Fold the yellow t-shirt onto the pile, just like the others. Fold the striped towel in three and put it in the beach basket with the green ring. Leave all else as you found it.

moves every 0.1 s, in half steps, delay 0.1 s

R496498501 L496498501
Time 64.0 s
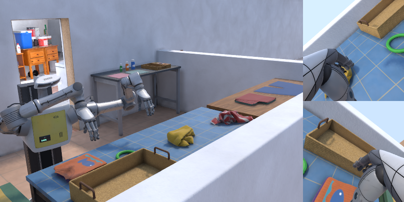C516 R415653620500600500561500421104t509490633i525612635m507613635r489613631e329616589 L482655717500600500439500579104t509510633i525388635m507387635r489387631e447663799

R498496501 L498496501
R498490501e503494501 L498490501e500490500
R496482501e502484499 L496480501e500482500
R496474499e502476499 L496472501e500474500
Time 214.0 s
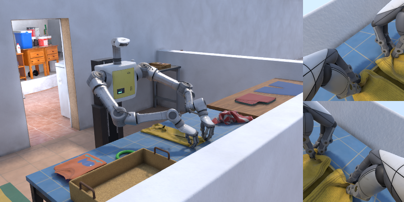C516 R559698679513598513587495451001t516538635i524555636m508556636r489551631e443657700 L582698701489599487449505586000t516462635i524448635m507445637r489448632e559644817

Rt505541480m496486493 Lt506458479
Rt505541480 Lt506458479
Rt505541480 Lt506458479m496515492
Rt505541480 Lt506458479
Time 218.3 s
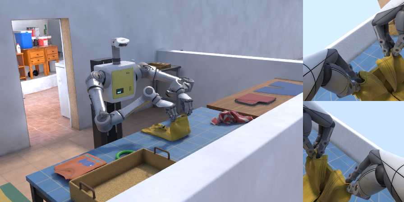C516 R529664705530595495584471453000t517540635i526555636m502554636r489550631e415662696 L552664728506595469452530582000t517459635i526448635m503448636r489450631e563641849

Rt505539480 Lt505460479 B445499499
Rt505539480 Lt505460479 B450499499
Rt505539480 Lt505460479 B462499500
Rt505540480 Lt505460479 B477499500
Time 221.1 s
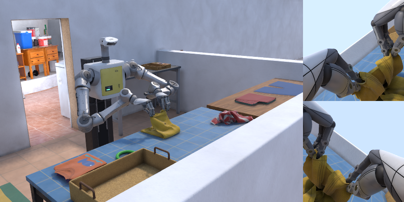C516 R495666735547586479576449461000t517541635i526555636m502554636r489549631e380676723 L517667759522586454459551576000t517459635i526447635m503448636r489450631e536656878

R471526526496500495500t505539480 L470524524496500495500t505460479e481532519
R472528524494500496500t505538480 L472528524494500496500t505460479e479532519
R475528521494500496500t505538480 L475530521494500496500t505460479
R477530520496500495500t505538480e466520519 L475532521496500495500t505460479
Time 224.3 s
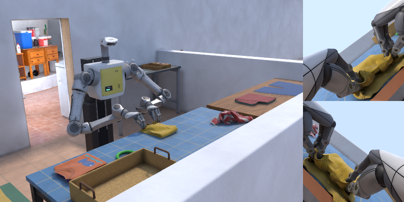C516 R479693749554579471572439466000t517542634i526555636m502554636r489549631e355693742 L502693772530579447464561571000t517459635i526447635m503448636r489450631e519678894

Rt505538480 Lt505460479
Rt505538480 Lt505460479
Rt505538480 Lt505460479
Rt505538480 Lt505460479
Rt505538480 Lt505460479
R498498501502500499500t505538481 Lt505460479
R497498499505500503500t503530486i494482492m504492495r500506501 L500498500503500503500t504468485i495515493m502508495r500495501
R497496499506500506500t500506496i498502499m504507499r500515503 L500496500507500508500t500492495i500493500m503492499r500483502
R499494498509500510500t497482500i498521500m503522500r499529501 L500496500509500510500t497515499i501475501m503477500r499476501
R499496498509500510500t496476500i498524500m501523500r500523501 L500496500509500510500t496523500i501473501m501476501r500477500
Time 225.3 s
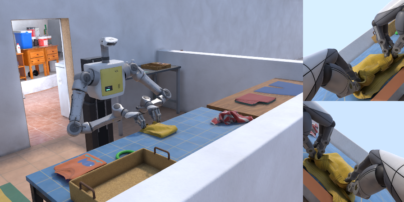C516 R479693749552581474573442464000t517543634i528555636m506557636r489555632e356693741 L502693772527581449462558572000t517457634i524444636m504446636r489444632e520677893

R499496498509500510500t496475501i498524499m500517500r500513499 L500496500509500510500t495527501i498478498m501481499r500487499
R500494500509500510500t498489500i499512499m500510500r501508499 L500496500511500509500t498513500i499491498m501489499r501491499
R500496500510500511500t500498500i499504500e520486479 L499494498510500511500t499503500i500498499
R499496498510500511500m500502500 L501494497510498511500
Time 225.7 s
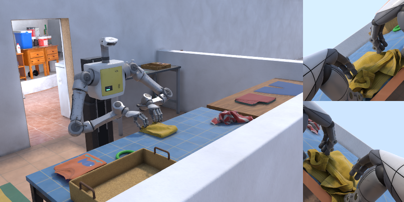C516 R479693749546587480577450460046t513518634i525582635m506580635r489578632e359691738 L502693772521587455458549576046t513481634i524418635m506420635r488421632e523674891

R499496498509500510500i500499500r500501500 L502496499509500510500
R500496500509500510500 L500496500509500510500i500501500e518480486
R500496500510500511500 L500496500509500510500m500501500
R499496498510500511500 L500496500511500509500
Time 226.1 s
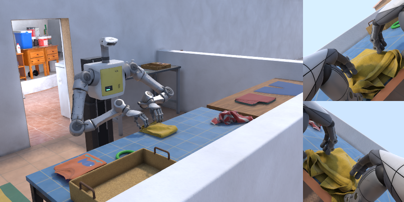C516 R479693749539591487580459457046t513520634i525582635m506582636r489582632e363688734 L502693772514591462455540579046t514480634i525418635m507418635r489418631e526671888

R499494498509500510500 L500496500511500509500
R499494498509500510500 L500496500509500510500
R499496498509500510500 L500496500509500510500
R502496499509500510500 L502496499509500510500
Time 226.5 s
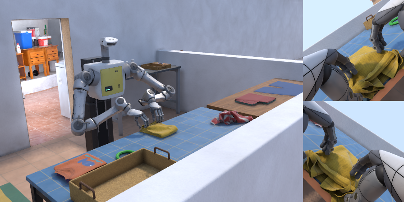C516 R479692748533594493583468454046t513520634i525582635m506582636r489582632e367686732 L502693772508594468452532582046t514480634i525418635m507419635r489418631e529667885

R500498500507500508500 L500496500507500508500
hold
hold
hold
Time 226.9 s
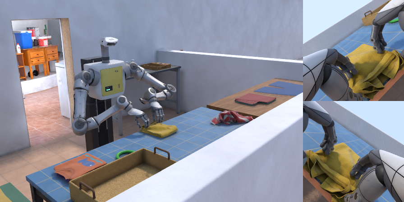C516 R479692748526596499585476453046t513520634i525582635m506582636r489582632e369685730 L503692772502596474451524584046t514480634i525418635m507419635r489418631e531665884

R498498501
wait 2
R494500506503500501500 L497500503503500501500
R485502513503500503500 L495502504503500503500
R487510513503500503500 L497508503503500503500
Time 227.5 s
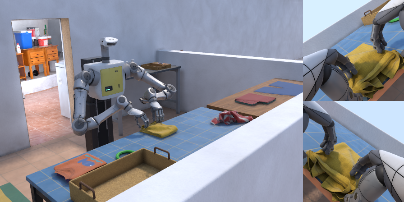C516 R479692749526597500585477453046t513520634i525582635m506582636r489582632e369685730 L502692773501597475450523584046t514480634i525418635m507419635r489418631e531665884

R494518506 L499518503
R499524503e490502503 L498524501
R498524501 L498524501
R498516501 L498516501
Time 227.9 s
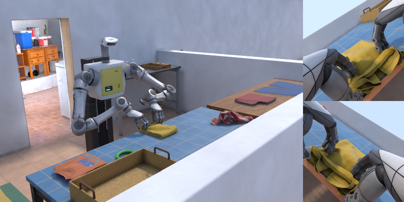C516 R478696750525597500585479452046t513520634i525582635m506582636r489582632e367686731 L502697773500597476450521584046t514480634i525418635m507419635r489418631e530666885

hold
hold
Lm499499501
hold
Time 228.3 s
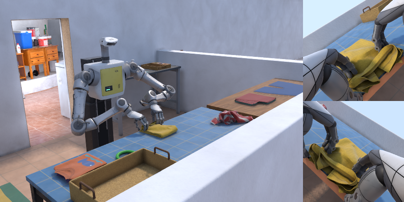C516 R477698750525597500585478452046t513520634i525582635m506582636r489582632e366686732 L502698773500597476450521584046t514480634i525418635m506418635r489418631e529667885

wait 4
Rm501500499
hold
Lm501500500
hold
Rm499500501
Rt500503500i500498500m499499501r500497500 Lt500498500i500502500m500503500r500503500
R500500500t501505500i500495500m499496500r500495500 L500500500t501495500i500504500m500505500r500505500
R499500498t501505500m500495500r500495500 Li500504500m500505500r500505500
R501500497t501505500i500495500m500495500r500494500 L501500497t500499500i500504500m500505500r500505500
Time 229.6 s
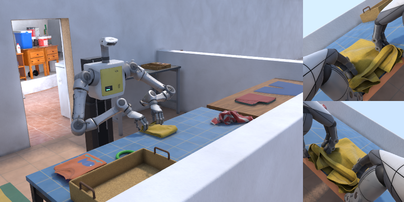C516 R478698750525597500585478452040t514523634i525579635m506580635r489579632e366686732 L502698773500597476450521584042t514479634i525421635m507421635r489421631e529667885

Rt501504500i500495500m500495500r500494500 L503502497i500504500m500505500r500505500
R502500499t501504500i500495500m500495500r500494500 Li500504500m500505500r500505500
R501502497t501504500i500495500m500495500r500494500 L502504499t500498500i500504500m500506500r500506500
Rt500499500i500495500m500495500r500494500 L504504499i500504500m499506500r500506500
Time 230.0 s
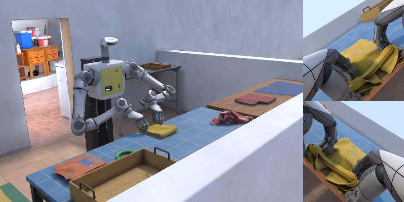C516 R478698750525597501585478452031t515527634i525573635m506574635r489572632e366686732 L502698772500597476450521584039t513481634i525426635m507426636r489427632e529667885

R501502497i500495500m500495500r500494500 Li500504501m499506500r500506500
Ri500495500m500495500r500494500 L505506496i500504500m500506499r500506500
R501502497t500501500i500495500m500495500r500494500 Li500505500m500506500r500506500
R501504497i500494500m500494500r500494500 L506508498i500506500m500506500r500506500
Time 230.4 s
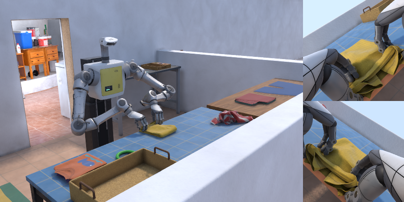C516 R478698750525597500585478452027t514525634i525567636m506569636r489564632e367686732 L503698772500597476450521584036t513483635i525431636m507432635r489435632e529667884

R503504497i500494500m500494500r500494500 L506508498i500505500m500505500r500506500
R503506497i500494500m500494500r500494499 Li500506500m500506500r500506499
R503506495i500493499m500494499r500494499 L508510498i500506500m500506500r500506499
R501508496i500493499m500494499r500494500 Li500506500m500506500r500506500
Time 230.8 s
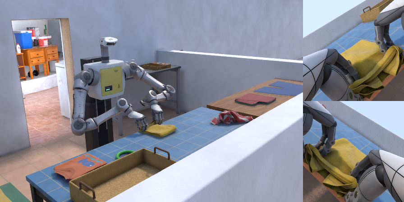C516 R479698749525597501585478452024t514523635i525561636m507564636r489557631e367686731 L503698771500597476450521584031t513484635i525438636m507437636r489441631e529667884

R503508495i500493499m500494499 L508512498i500507499m500500499r500505500
R503510495i499494500m500495500r500497500 Li500507499r500505500e503496501
R503510495i499494499m500495500 L508512499i500506499
Rt502511499i499498500m500499500 Lt502490499i499504499r499500500
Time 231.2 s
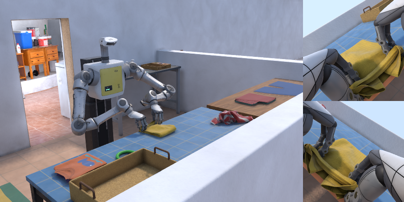C516 R479698749525597501585478452020t514521635i525555636m507559636r489552632e368686731 L503698771500597476450521584028t513486635i526445635m507438635r489447632e530666884

Rt503527494i498491496m499495497 Lt503474496i497507497m499504499
Rt505541487i496484492m499491495 L508512498t504460490i496513493m499508497
Rt506548482i495481490m499488494 Lt506452485i496517491m499511496
Rt506546482 Lt506452485m500510496r500501500
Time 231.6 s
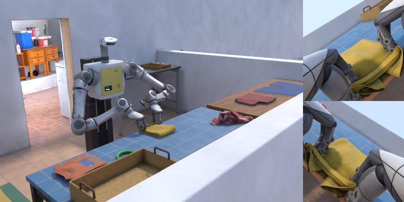C516 R479698749524597501585479452007t514525635i522543631m506554633r489551631e368686731 L503698772499597477450520584017t513483634i523456631m506442633r488447631e530666883

Rt506545482m500494498 L512510492t506454485i498507497m500507498
Rt506545482i497488493m500496499 Lt506454484i498506497m500506499
Rt506545482m500495499 Lt506453484m499506499
Rt506545482 Lt506452483m499507498
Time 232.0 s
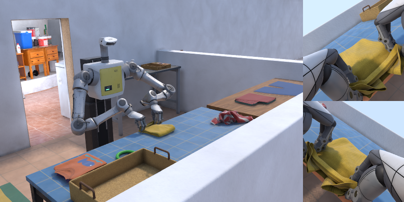C516 R478698750524597501585479452003t515527635i523544632m506549631r489551631e367686731 L502698772499597477450520584008t514480634i521462629m506449632r488448631e530666884

Rt506546481m499494498 Lt506451483m499507498
Rt506546482 Lt506451483m500507498
Rt506546482 Lt506451483
Rt506546481 Lt507450482
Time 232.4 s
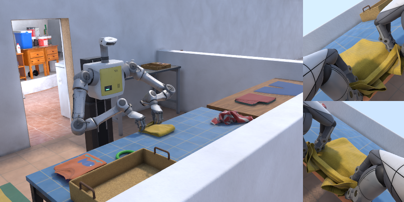C516 R478698750524597501585479452003t515527635i522544632m505548632r489551631e367686731 L502698772499597477450520584007t514479635i521462629m506451632r488449631e530666884

Rt506546481 Lt507450482m500507497
Rt506546480m500494497 Lt507450482
Rt506546480 Lt507449482
Rt506546481 Lt507449482
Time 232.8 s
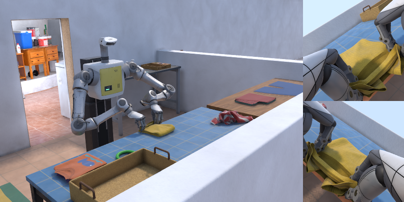C516 R478698750524597501585479452003t515528635i522544632m505548632r489551631e367686731 L502698772499597477450520584006t514479635i521462629m507452632r488449631e530666884

Rt506546481 Lt507449482
Rt506546481 Lt507449481m498506498
Rt506546481 Lt507449481
Rt506546481 Lt507449481m499507497
R508506491t506546481 L511508490t507449481
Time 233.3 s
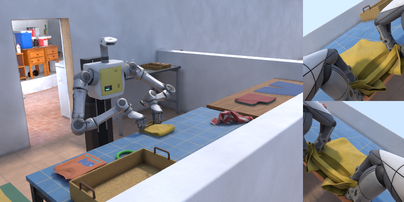C516 R478698750524597501585479452002t515528635i523544632m504548632r489551631e367686731 L502698772499597477450520584006t514479635i521462629m505453632r488449631e530666884

R508504491t506546481 L511506490t507449481
R506502494t506546481 L510504492t507449481
R506500494t506546481 L510502492t507449481
R506498494t506546481 L508500493t507449481
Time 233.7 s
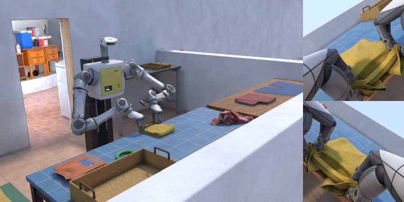C516 R478698750524597501585479452002t515528635i523544632m504548632r489551631e367686731 L502698772499597477450520584005t514479635i521462629m504454632r488449631e530666884

R504496494t506546480i496487492 Lt507449481
Rt506546480 L508500493t507450481
Rt506543481 Lt507450481
R499502498t506543481 Lt507450481
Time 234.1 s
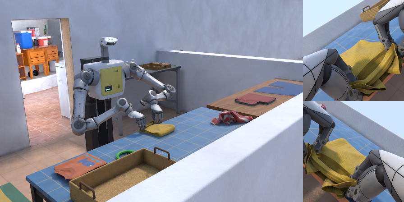C516 R479697749524597501585479452001t515531635i524547633m504549633r489551631e368686731 L502698772499597477450520584005t514478635i521461629m504454632r488449631e530666884

Rt506543481 Lt507450481
Rt506543481 Lt507450481
Rt506542481 Lt507450481
Rt506542481 Lt507450481
Rt506542481 Lt507450481
Rt506542481 Lt507450481
Rt506542481 Lt507450481
Rt506542481 Lt507450481
Rt506542481 Lt507450481
Rt506542481 L508498493t507450481
R501492497t506542481 L510490492t507450481
R501482497t506542481 L511482490t507450481
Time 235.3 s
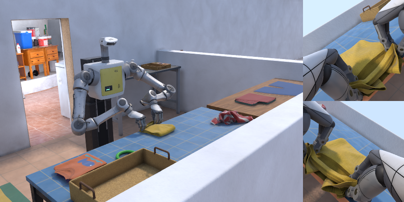C516 R479698749525597500585478452001t515532635i524547633m504549633r489551631e367686731 L502698773499597477450520584004t514478635i521461629m504454632r488449631e530666884

R503478497t506542481 L508480493t506455481i497510494
R502476499t504536486i496487494m502495498 L501476497t505458483i497511494m502505497
R500472500t503528491i497492496m502497499 L500472500t504466489i498507497m502503499
R499472498t503523493i498494497m502497499 L502472499t503475493i499503499m501501500
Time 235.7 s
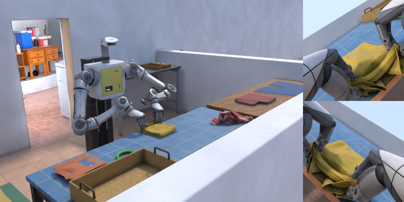C516 R480694748525597501585479452000t515532635i524548634m504550633r489551631e370685730 L504694771500597476450521584001t515471635i523455632m505453633r488449631e531664883

R501476497t503524493 L501474497t503476493
R503478497t503524493 L501476497t503477493
R502484499t503523493 Lt502478493
Rt503523493m499495498 L500494500t502478493
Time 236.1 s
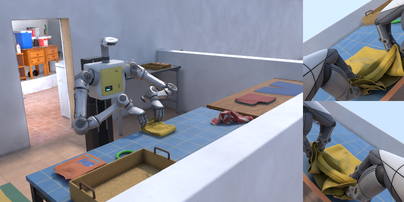C516 R480689747525597500585478452001t516533635i524550634m507551635r489551631e372683728 L505689770500597476450521584002t515469635i523452633m506450635r488448631e533662881

Rt503522493 Lt502478493
Rt503522493 Lt502478493
Rt502522493 L498498501t502478493
Rt502522493 Lt502478493
Rt502522493 Lt502478493
R498500501t502522493 Lt502478493
Rt502522493 Lt502478493
Rt503522493 Lt502478493
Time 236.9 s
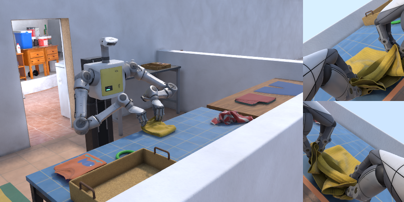C516 R481688747525597501585479452001t516534635i524550634m506552635r489551631e373682728 L505688770500597476450521584002t515469635i523452634m506450635r488448631e533661881

Rt503522493 Lt502478493
Rt502522493 Lt502478493
R501490497t502522493 L501490497t502478493
R508470491497500499500t502522493e517480482 L508470491499500498500t502478493
R514454485t503522493 L515456487497500497500t502478493
R517450482497500499500t503522493 L516450484t502478493e518466484
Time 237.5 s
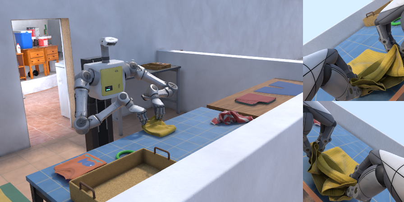C516 R482684746525597499585478453001t516534635i524550634m506552635r489551631e374681726 L506684769501597475450522584002t515469635i523452634m506450635r488448631e534660880

R518450484t502522493 L516450484499500498500t502478493e519464481
R518450484497500497500t502522493 L516450484497500497500t502478493e517466482
R519450481t502522493 L518450484t502478493
R522450478t502522493 L521452481t502478493
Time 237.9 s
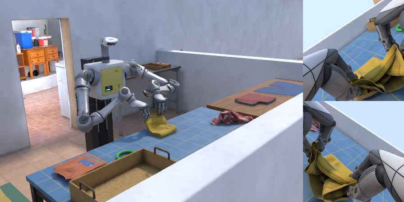C516 R486674742527596498585476453001t516534635i524550634m506552635r489551631e380675722 L510674765502596473451525583002t515469635i523452634m506450635r488448631e538653876

R524450476t502522493 L524452476t502478493
R526452475t502522493 L526452475t502478493
R526452475t502522493 L526450475t502478493
R526452475t502522493 L527450474t502478493
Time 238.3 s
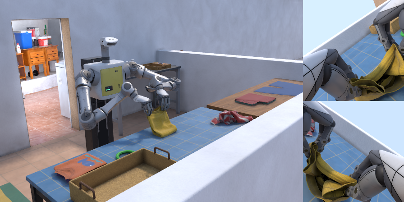C516 R491665737527596498585476453001t516534635i524550634m506552635r489551631e387668718 L515665760502596473451525583002t515469635i523452634m506450635r488448631e541645872

R524452476t502522493 L526450475t502478493
R522452478500500500500t502522493 L522450478500500500500t502478493
R520450479503500501500t502522493 L520452479503500501500t502478493
R520450479t502522493 L521452481t502478493
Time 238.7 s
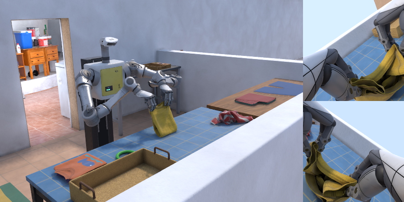C516 R497654731526597498585476453001t516534635i524550634m506552635r489551631e394661714 L521654754502596474451524584002t515469635i523452634m506450635r488448631e543638868

R520450479503500501500t502522493e525456486 L521452481503500501500t502478493e508458479
R521452481t502522493 L521450481t502478493
R515450482501500502500t503524492i497491496m500494497 L515448482501500502500t502478493
R508448491t502522493 L508446491t502478493
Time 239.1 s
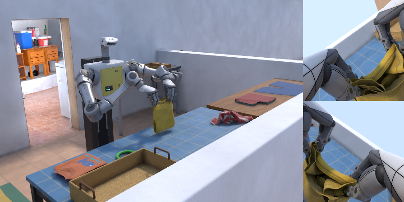C516 R502644727525597500585478453001t516534635i524550634m506552635r489551631e399652712 L526644750501597475450522584002t515469635i523452634m506450635r488448631e544629863

R503444497t502522493i498491496 L503444497t502478493
R500442500t502522493 L502444499t502478493
R499442498t502522493 L499444498t502478493
R501444497t502522493 L499444498t502478493
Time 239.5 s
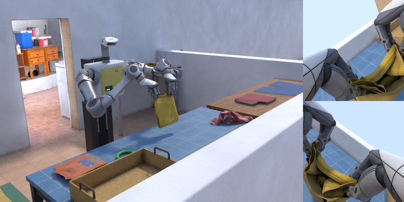C516 R503632725524597500586479453001t516534635i525550634m507552635r489551631e404644710 L527632748500597475450521584002t515469635i523452634m506450635r488448631e545622861

R500456500t502522493 L499454498t502478493
R498476501t502522493 L498476501t502478493
Rt502522493 Lt502478493
R498498501t502522493 Lt502478493
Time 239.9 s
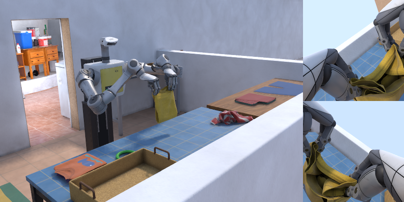C516 R504625725524597500586479453001t516534635i525550634m507552635r489551631e407638709 L528625748500597475450521584002t515469635i523452634m506450635r488448631e545617859

Rt502522493 Lt502478493
Rt502522493 Lt502478493
Rt502522493 Lt502478493
Rt502522493 Lt502478493
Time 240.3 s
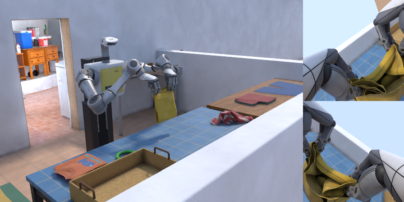C516 R504625725524597500585479453001t516534635i525550634m507552635r489551631e407638709 L528625748500597475450521584002t515469635i523452634m506450635r488448631e545617859

Rt502522493 Lt502478493
Rt502522493 Lt502478493
Rt502522493 Lt502478493
Rt502522493 Lt502478493
